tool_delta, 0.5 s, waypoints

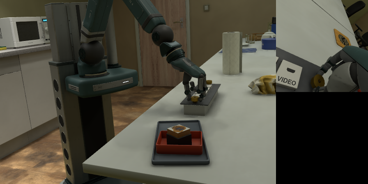R 172 260 907, 0 100 0, 71 0 -70, 10, tips 10 30 125, 19 66 125, 7 44 70. Base. Camera 318, -2 24 97, 100 8 0

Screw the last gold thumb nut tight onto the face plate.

R500500500500500499508t507494500i495505500m500500500 B500500500
